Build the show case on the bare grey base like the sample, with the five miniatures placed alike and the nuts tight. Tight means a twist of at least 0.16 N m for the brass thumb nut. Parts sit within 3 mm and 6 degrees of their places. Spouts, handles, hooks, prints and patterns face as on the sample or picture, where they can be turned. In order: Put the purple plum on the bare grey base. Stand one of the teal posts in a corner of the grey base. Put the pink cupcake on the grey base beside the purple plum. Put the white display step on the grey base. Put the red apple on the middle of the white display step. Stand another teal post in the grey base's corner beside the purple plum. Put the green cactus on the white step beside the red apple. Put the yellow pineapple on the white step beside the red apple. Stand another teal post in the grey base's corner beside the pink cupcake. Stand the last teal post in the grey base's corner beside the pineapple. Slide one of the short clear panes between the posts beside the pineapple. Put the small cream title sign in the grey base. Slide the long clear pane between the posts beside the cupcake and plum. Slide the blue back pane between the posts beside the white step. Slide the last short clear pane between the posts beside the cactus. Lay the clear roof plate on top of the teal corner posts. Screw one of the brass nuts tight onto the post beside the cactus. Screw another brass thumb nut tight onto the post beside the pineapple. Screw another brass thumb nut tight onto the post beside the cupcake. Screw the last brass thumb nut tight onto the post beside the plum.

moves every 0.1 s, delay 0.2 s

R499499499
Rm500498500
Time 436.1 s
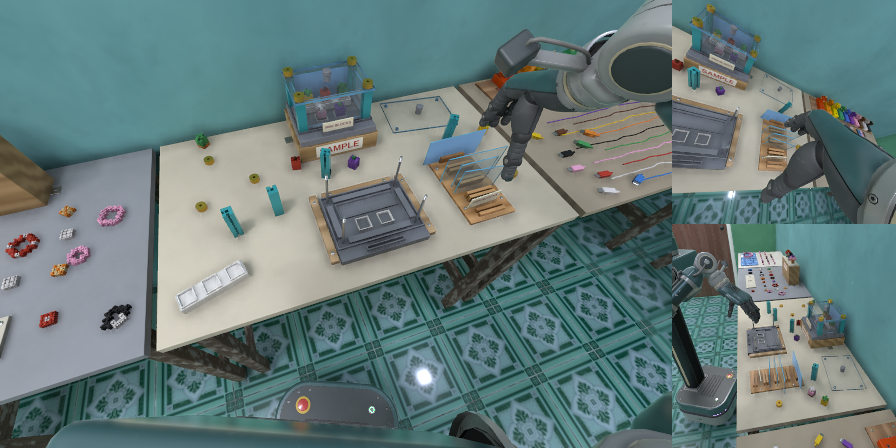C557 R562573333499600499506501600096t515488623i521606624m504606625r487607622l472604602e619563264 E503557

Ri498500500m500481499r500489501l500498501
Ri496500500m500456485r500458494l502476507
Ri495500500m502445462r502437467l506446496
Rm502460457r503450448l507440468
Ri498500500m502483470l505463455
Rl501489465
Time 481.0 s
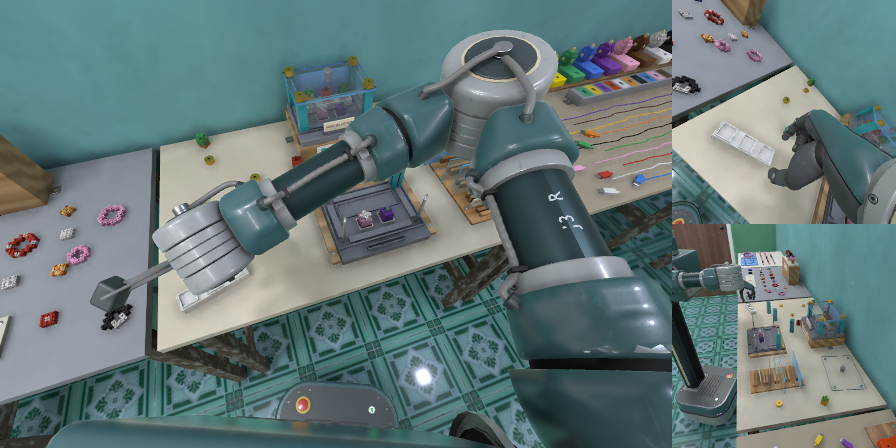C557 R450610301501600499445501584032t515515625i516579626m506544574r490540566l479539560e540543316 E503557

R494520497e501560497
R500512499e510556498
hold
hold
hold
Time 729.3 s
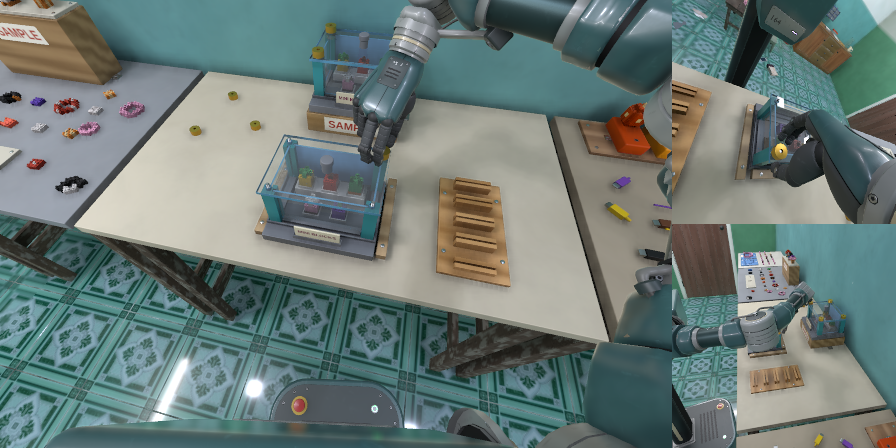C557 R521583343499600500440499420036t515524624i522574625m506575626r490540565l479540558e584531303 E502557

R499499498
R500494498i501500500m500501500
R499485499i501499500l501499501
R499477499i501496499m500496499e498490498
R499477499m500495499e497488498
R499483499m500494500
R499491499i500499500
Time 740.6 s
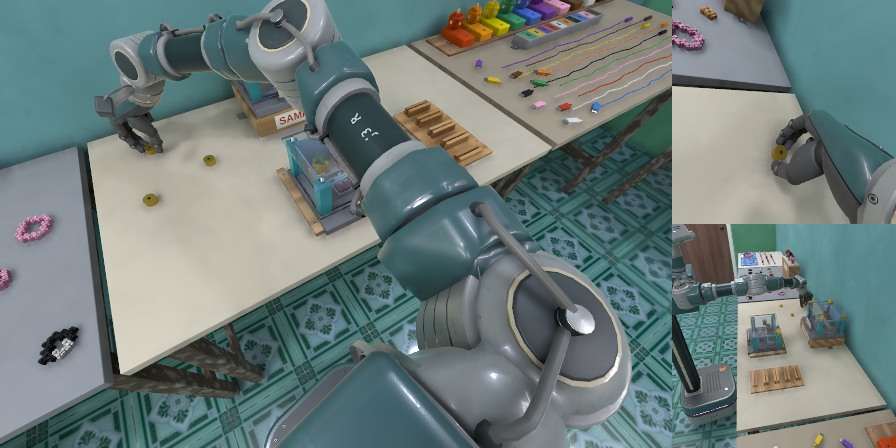C557 R395609373500600500403500525022t515527625i524564625m506564625r490540566l479539560e492541334 E459557

Rt501508498i500497499m500497499r500500499l500500499
R501499499t502514496i499495498m500495497r500500497l500500498
R502491498500499500500t502519494i499494497m500493496l501500497
R506482497500497500500i498493498r500500497
R520476494501492499500i498491497m499491497r500500497l501501497
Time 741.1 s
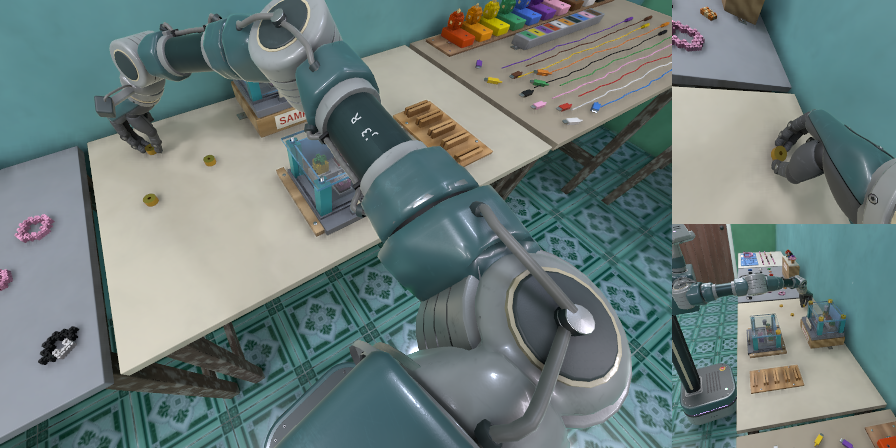C557 R396609373500600500403500525018t515528625i524561626m506561626r490540565l479539559e492541334 E459557

R534476490501488498500r500500497e534481511
R542478489500485498500r500500497l500500498e540483511
R544482488500483498500r500500497l500500498
R542485488500482497500
R540485489500482496500r500501497l500501498
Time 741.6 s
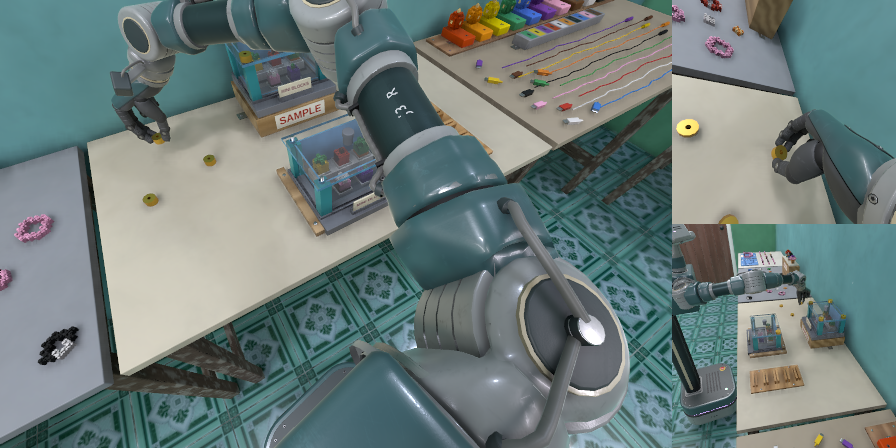C557 R408599370502600501400502509017t515530624i524562625m506561626r490540560l479540555e506533339 E459557

R537486489499482496500
R536486489499482497500e524498503
R535487490499482497500r499501499l500501499
R535487490499482496500
R535488490499482496500
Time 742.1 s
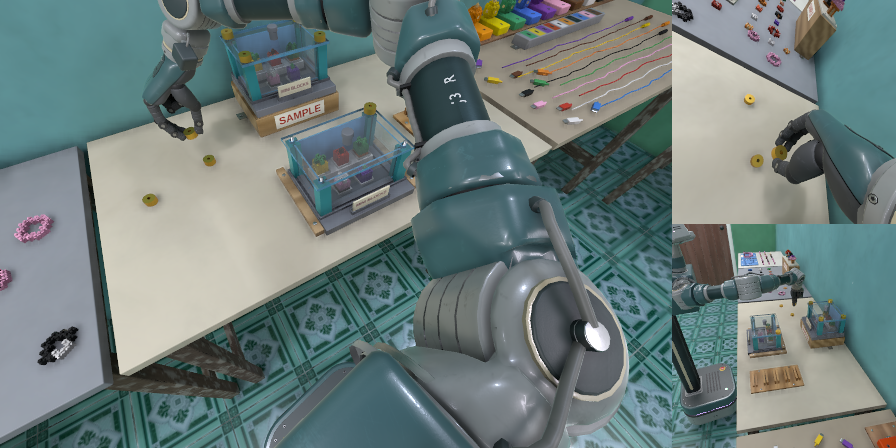C557 R429591365507600502403508476017t515530624i524562625m506561626r490541557l479540552e524531342 E459557

R535487490499482496500r500502499l500501499
R535487491498482496500e515498499
R535487490498482496500e516497498
R537487490498483496500e517498498
R539486489498483496500e518499498
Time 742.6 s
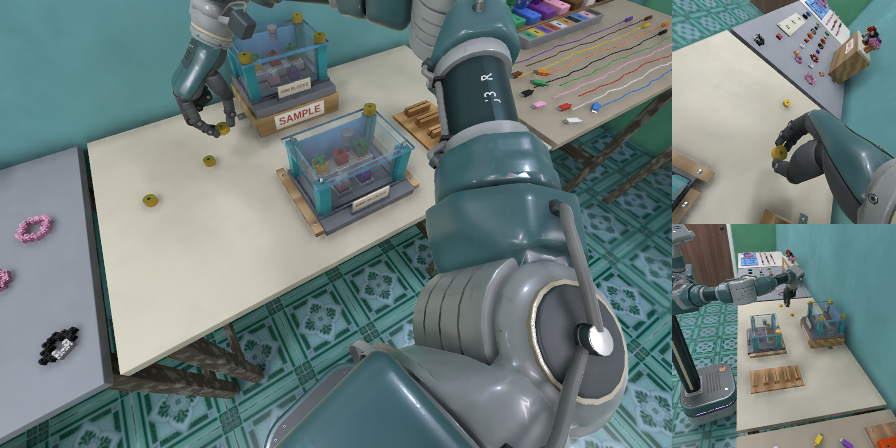C557 R448585360513599504417513445017t515530624i524562625m506561626r490543556l478542551e535530342 E459557

R541485489497482496500e519499497
R543485488497482496500e522499496
R544488488498485496500e525501495
R542492489498487496500e526503494
R528503492498491497500t500516495m500491496
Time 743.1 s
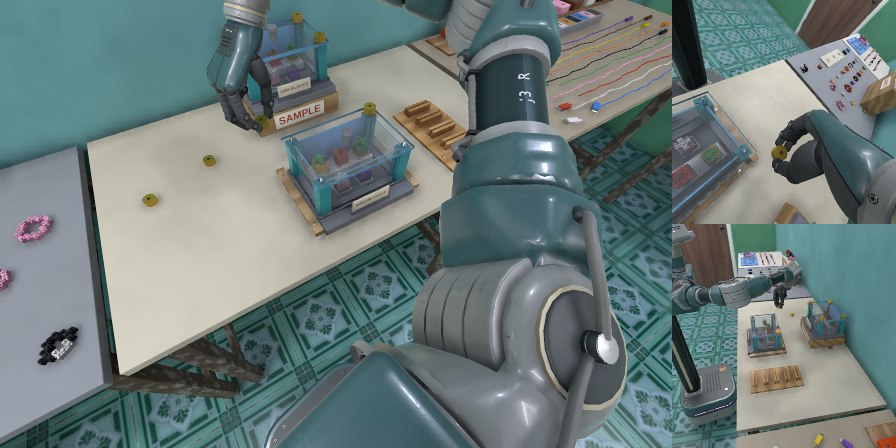C557 R470577355517598505440514421017t515530624i524562625m506561626r490543556l478542550e547529340 E459557

R511513496499495498500
R502512498
hold
R500499498500500500500
hold
